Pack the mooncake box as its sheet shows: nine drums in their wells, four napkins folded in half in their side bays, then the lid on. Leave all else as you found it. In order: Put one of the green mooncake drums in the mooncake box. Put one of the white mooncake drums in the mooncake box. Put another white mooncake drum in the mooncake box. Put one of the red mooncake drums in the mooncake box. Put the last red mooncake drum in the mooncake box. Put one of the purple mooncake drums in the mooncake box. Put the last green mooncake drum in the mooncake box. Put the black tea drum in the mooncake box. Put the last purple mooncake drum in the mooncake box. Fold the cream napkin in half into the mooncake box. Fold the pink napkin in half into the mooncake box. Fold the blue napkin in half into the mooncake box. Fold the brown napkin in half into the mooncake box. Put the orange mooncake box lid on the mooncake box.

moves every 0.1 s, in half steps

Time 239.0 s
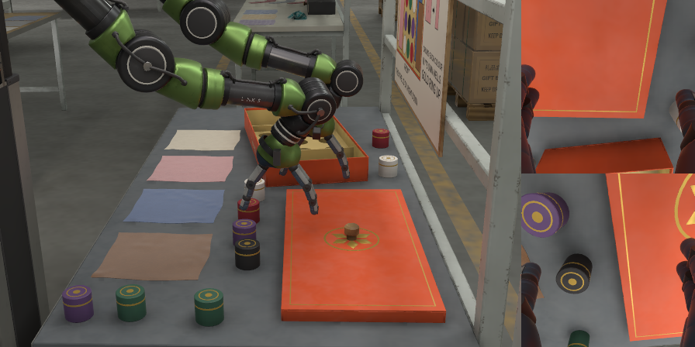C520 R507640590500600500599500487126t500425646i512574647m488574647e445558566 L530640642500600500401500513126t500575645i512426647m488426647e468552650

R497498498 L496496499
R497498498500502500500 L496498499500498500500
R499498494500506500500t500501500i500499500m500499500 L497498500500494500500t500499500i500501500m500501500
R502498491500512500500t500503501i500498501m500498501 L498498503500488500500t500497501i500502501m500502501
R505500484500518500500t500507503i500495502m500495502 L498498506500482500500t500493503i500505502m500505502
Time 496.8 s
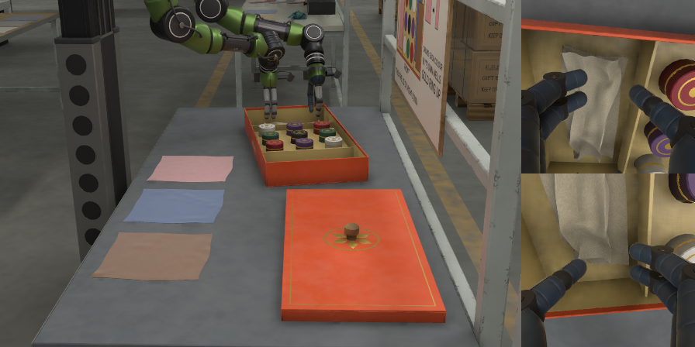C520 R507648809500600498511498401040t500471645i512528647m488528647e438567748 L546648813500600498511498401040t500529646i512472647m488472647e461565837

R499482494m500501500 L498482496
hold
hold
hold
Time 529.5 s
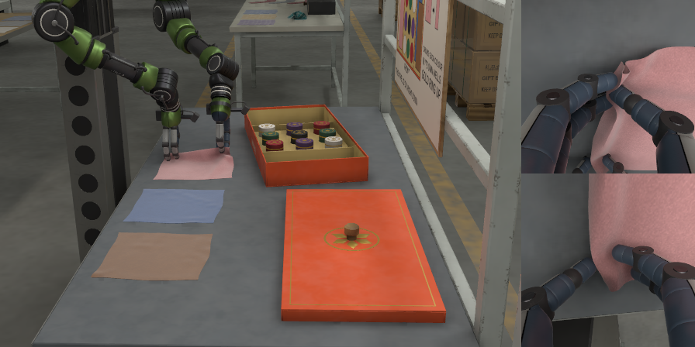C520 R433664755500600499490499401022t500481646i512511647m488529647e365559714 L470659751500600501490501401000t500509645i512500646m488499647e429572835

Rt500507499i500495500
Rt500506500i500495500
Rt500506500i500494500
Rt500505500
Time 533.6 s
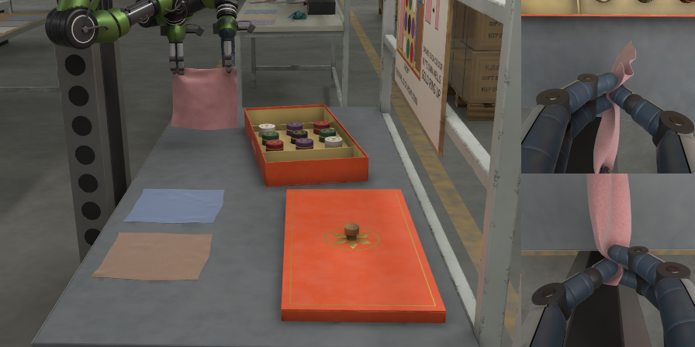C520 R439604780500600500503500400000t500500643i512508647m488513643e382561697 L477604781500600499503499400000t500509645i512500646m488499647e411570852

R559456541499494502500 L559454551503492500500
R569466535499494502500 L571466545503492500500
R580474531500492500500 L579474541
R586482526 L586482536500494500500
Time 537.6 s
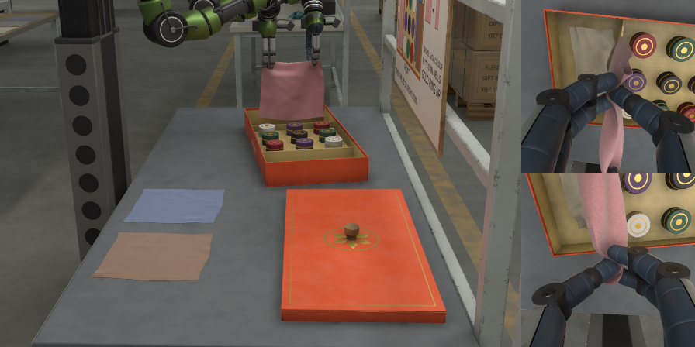C520 R506607801500600500511500401000t500500643i512508647m488513643e433569743 L543607808500600500511500401000t500509645i512500646m488499647e457567836

R497538500 L496538505
R497540500 L496540502
R497540500 L497538500
R496536502 L497538500
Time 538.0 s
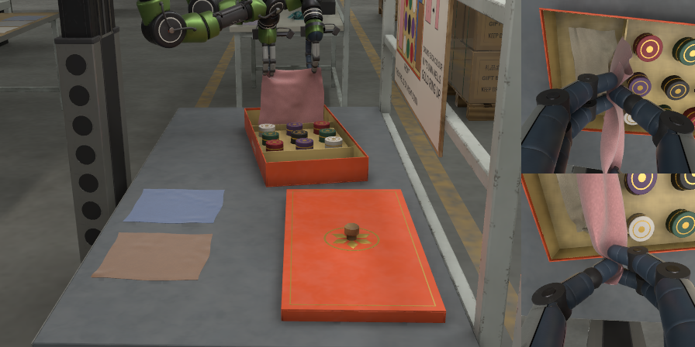C520 R506613801500600500511500401000t500500643i512508647m488513643e433569742 L543613809499600500511500401000t500509645i512500646m488499647e456567836

R496532505500500500500 L496532502
R497530508 L496530505
R497526510 L496524505
R496522512 L498522506
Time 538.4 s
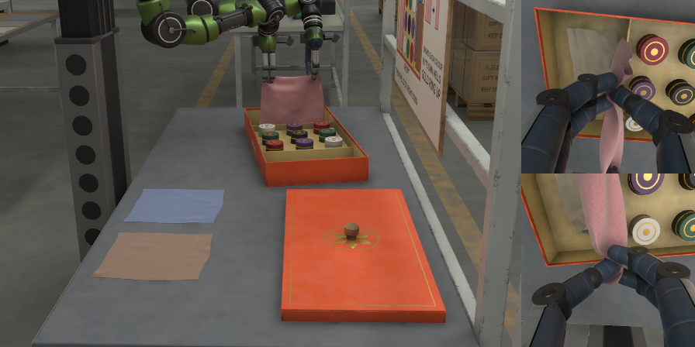C520 R506619803500600500511500401000t500500643i512508647m488513643e432569743 L543618810500600500511500401000t500509645i512500646m488499647e455568837

R495520514 L497520508501500498500
R496520515503500500500 L497520510
R497520518506500499500 L496520512504500498500
R497522518507500500500 L496520512506500499500
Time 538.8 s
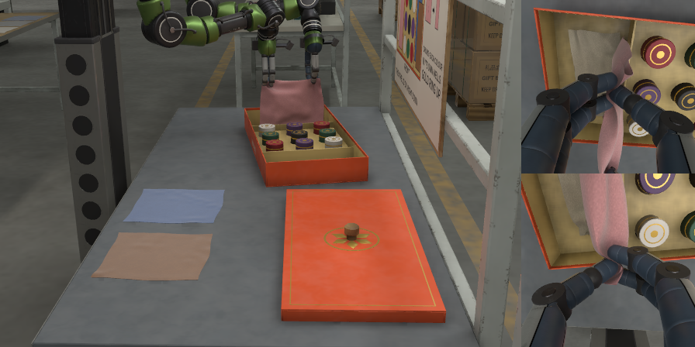C520 R505622805500600501511501401000t500500643i512508647m488513643e433569743 L543622811500600501511501401000t500509645i512500646m488499647e454568837

R495522519507500500500 L496522515509500502500
R494524521510500500500 L496522515509500502500
R496524522512500501500 L497524518512500501500
R496526522512500501500 L497524518512500501500
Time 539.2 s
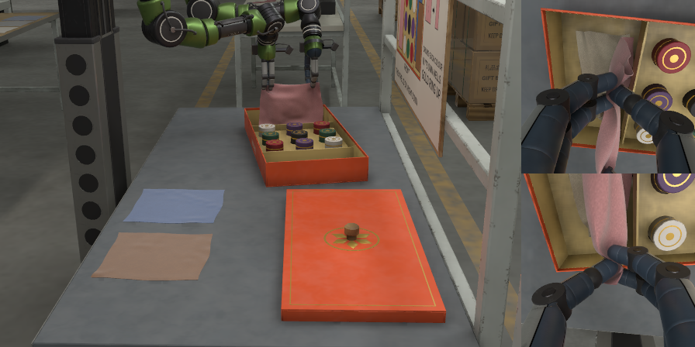C520 R505626809499600506511506401000t500500643i512508647m488513643e433569744 L542626814499600506511506401000t500509645i512500646m488499647e454568837

R496524522512500501500 L495524519513500500500
R496526522513500500500 L495524519513500500500
R494524524513500500500 L495526519513500500500
R494526524513500500500 L495526519513500503500
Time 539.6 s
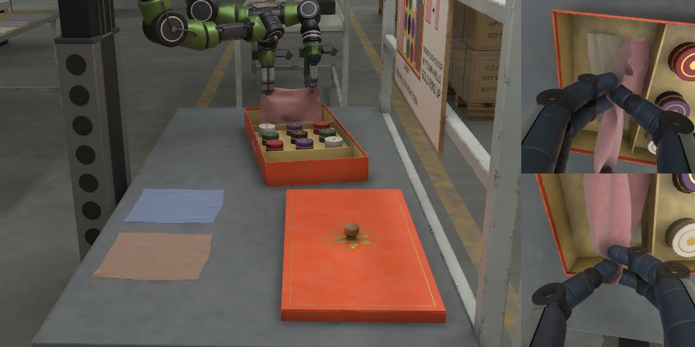C520 R505630813499599512511512401000t500500643i512508647m488513643e433569744 L542630817499599513511513401000t500509645i512500646m488499647e454568837

R494526524514500501500 L497524520514500501500
R496526522514500501500 L496524522514500501500
R496526522514500501500 L496524522514500501500
R494526521514500501500 L494526521514500501500
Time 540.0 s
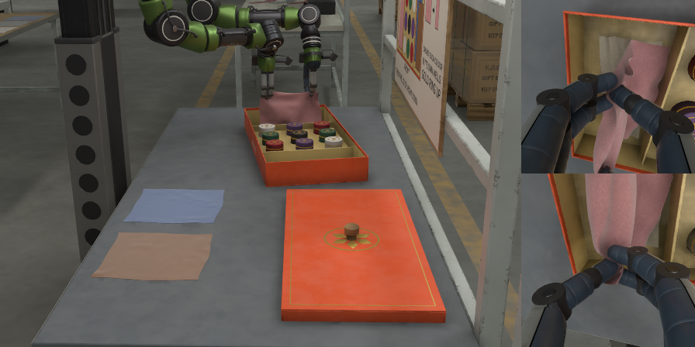C520 R504635817498598520511520403000t500500643i512508647m488513643e434568745 L542634821498598520511520403000t500509645i512500646m488499647e455567837

R494524524514500501500 L494526521514500501500
R494524524516500502500 L494526521514500501500
R494524524516500502500 L494524521514500501500
R496526522514500501500 L496524522514500501500
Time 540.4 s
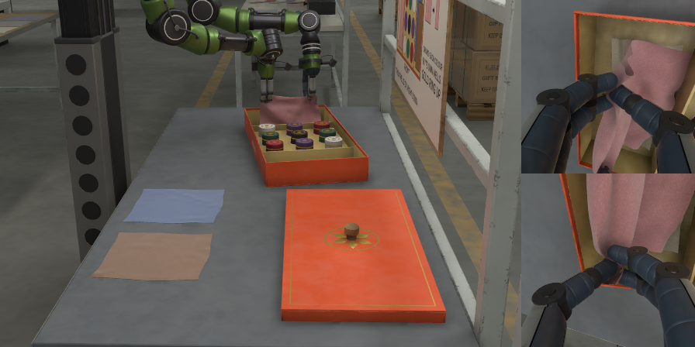C520 R504639821497596528511528405000t500501643i512508647m488513643e436568745 L541639825497596528510528405000t500509645i512500646m488499646e456567836

R495524519514500501500 L497522520514500501500
R497522518513500500500 L497522518514500501500
R495520516512500501500 L497520518512500501500
R495520516512500501500 L496518515512500501500
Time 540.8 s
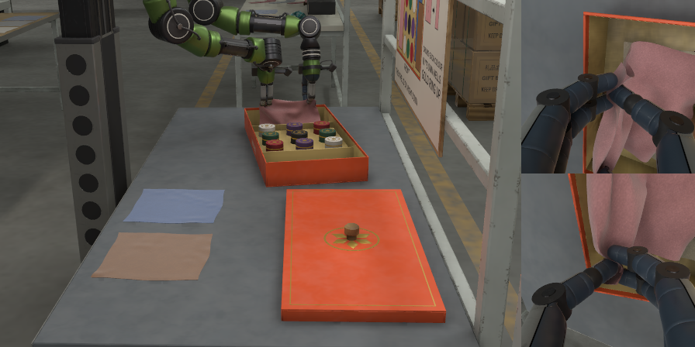C520 R503643824496594534511535407000t500501643i512508647m488513643e438567747 L541643828496594535510535407000t500509645i512500646m488500646e457567836

R496518515512500501500 L496518515510500500500
R496516515510502500500 L496516515510500500500
R496514512508500499500 L496514512
R495512509507500500500 L497510510507500500500
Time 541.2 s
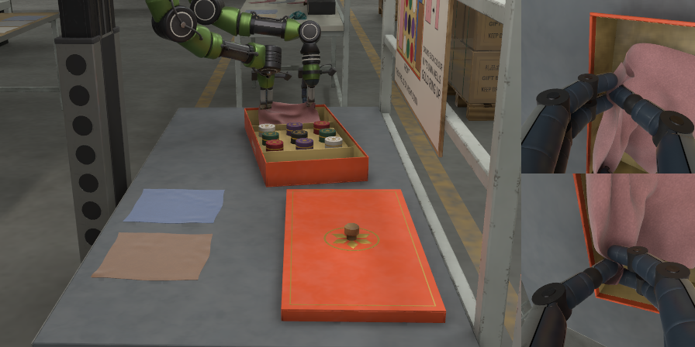C520 R503646827496592540510540409000t500501642i512508647m488513643e440566748 L540646831495592540510540409000t500509645i512500646m488500646e458567836

R497508508 L497508508
L496506505504500501500
R499502502503500500500
R497500500
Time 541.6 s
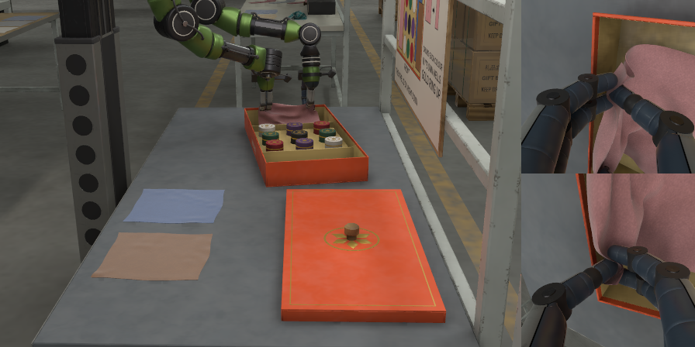C520 R503647828495591542510542410000t500501642i512508647m488513643e441566749 L540647832495591542510542410000t500509645i512500646m488500646e458566836

L498498499
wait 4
R497498498 L497498498
R495498496
L497496498
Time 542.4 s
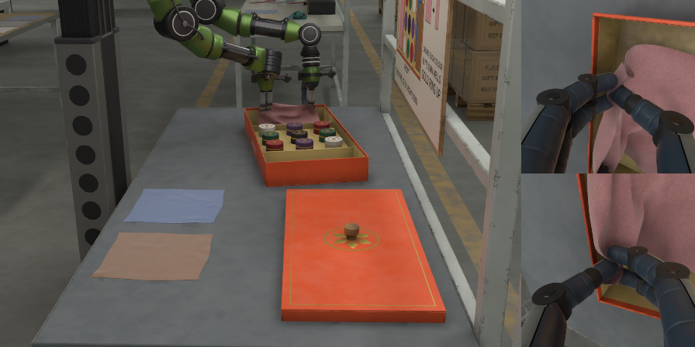C520 R503647828495591542510543410000t500501642i512508647m488513643e441566748 L540647832495591542510542410000t500509645i512500646m488500646e458566836

hold
hold
hold
R498496496497500500500 L498496496498500499500
R499492494496500499500 L499492494496500499500
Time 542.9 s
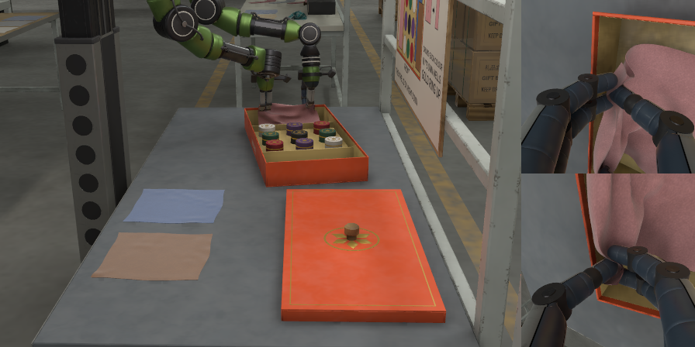C520 R503647828495591542510542410000t500501642i512508647m488513643e440566748 L540647832495591542510542410000t500509645i512500646m488500646e458566836

R499484492493500500500 L500484490494500498500
R500478487488500499500 L500478487490500497500
R501468483484500498500 L499470482484500498500
R500462477481500498500 L500462477481500498500
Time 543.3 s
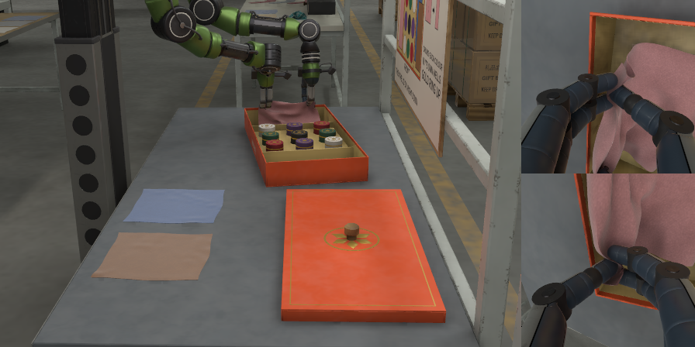C520 R503644826496593537510537408000t500501642i512508647m488513643e438567747 L540644830496593537510537408000t500509645i512500646m488500646e456567836

R500456474478500499500 L501456476480500497500
R502452471477502497500 L501454473480500497500
R502450471477500497500 L502452471478500499500
R502450468477500497500 L500452470478500499500
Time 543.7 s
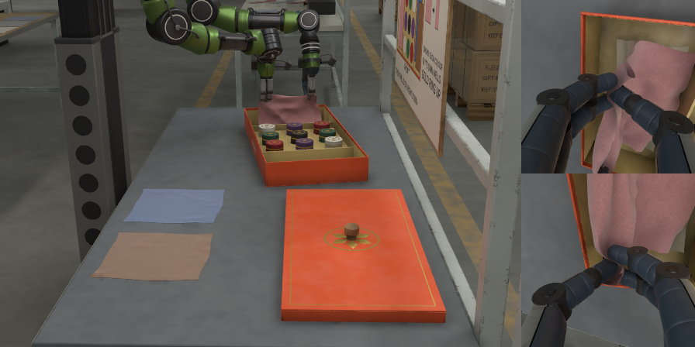C520 R504637822497597525510526404000t500501642i512508647m488513643e435568746 L541637826498597526511526404000t500509645i512500646m488500646e455568837

R502450468480500497500 L502450468478500499500
R502448468481500498500 L502450468480500497500
R502448468481500498500 L502448468481500498500
R502448468481500498500 L502448468482500497500
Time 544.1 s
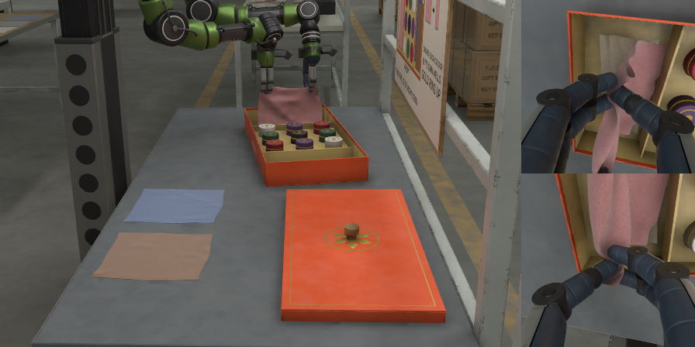C520 R504629817498599515511515402000t500501643i512508647m488513643e434568745 L541629821499599515511515402000t500509645i512500646m488499647e454568837

R502450468481500498500 L502450468484500498500
R502452468484500498500 L500452470486500499500
R502454468487500497500 L499454472487500500500
R502456468488500499500 L500454474488500499500
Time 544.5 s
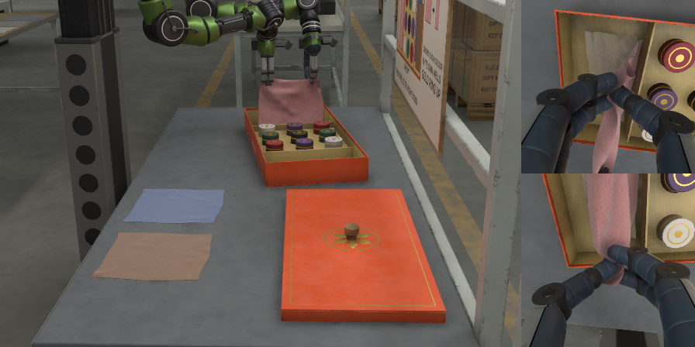C520 R505622811500600506511506401000t500501643i512508647m488513643e434568745 L542622816499600506511506401000t500509645i512500646m488499647e454568837

R500458470 L501458476491500498500
R500460470493500500500 L500460477493500500500
R499466472 L500466480
R500470470494500501500 L499470482496500499500
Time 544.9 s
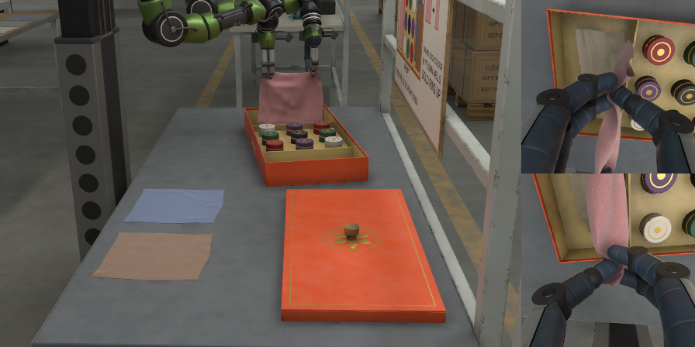C520 R505615807500600502511502401000t500501643i512508647m488513643e433569744 L542615812500600502511502401000t500509645i512500646m488499647e454568837

R502478471 L499478484
R502484471 L500482487
R501490476 L499490489497500500500
R499494479498500499500 L499494492
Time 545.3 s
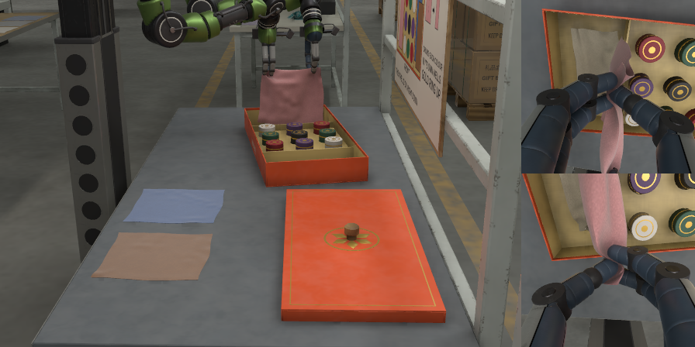C520 R506612802500600500511500401000t500501643i512508647m488513643e433569743 L543612810500600501511500401000t500509645i512500646m488499647e455568837

R499496484 L498496493
R499496489
R498498493 L498498496
R498498496
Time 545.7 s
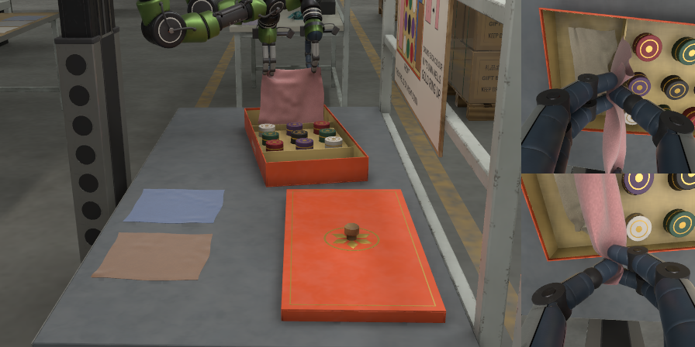C520 R506612800500600500511500401000t500501643i512508647m488513643e433569742 L543612809500600500511500401000t500509645i512500646m488499647e455567837

hold
hold
hold
hold
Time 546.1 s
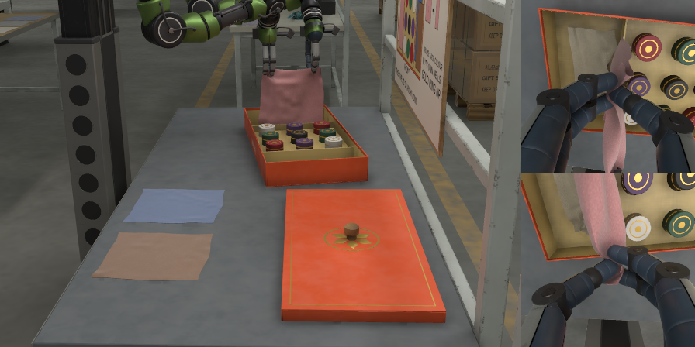C520 R506612800500600500511500401000t500501643i512508647m488513643e433569742 L543612809500600500511500401000t500509645i512500646m488499647e455567836

hold
hold
hold
R497500498504500501500 L498498499506500499500
R498500496509500502500 L497500498510500500500
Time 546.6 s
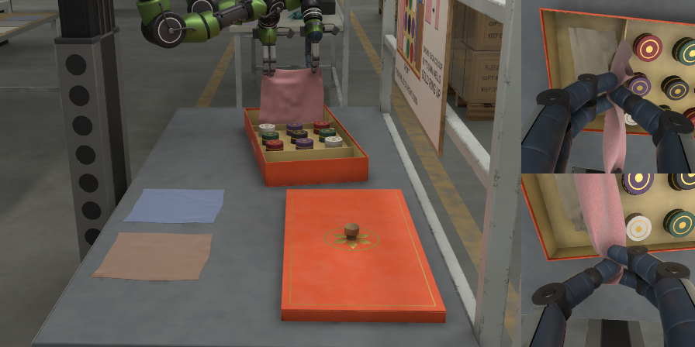C520 R506612800500600501511501401000t500501643i512508647m488513643e433569742 L543612809500600501511501401000t500509645i512500646m488499647e455567836

R498502493517500501500 L499500494517500501500
R498502493524500501500 L499502492523500503500
R499504492530500503500 L499502492530500503500
R499504492535500504500 L499502489535500504500
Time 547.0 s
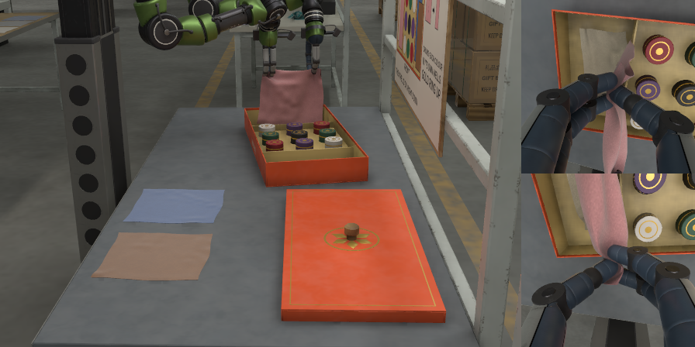C520 R506613800498599514511514402000t500501643i512508647m488513643e431570740 L543613808499599514511514402000t500509645i512500646m488499647e457567834

R500506490538502504500 L500502490536500502500
R499506489536502502500 L500504490536500502500
R499506492536502502500 L499504492536500502500
R498506493533500503500 L499504492533500503500
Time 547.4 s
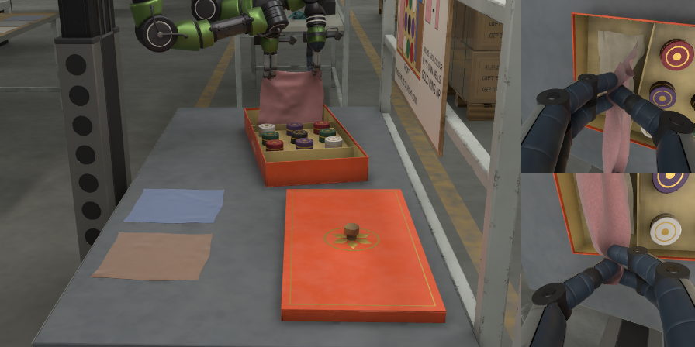C520 R506614799497594533510534406000t500501642i512508647m488513643e428571736 L543614807497594534510534406000t500509645i512500646m488500646e460565830

R498506493528500504500 L498502493526500502500
R499502494519500502500 L498502496519500502500
R497500498512500501500 L498500496512500501500
L497500500
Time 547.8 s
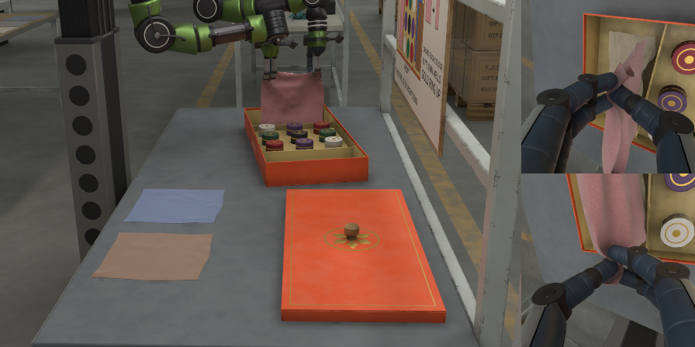C520 R506614798495590543509544410000t500501642i512508647m488513643e427571735 L543614807495590543510544411000t500509645i512500646m488500646e462564827

hold
hold
hold
hold
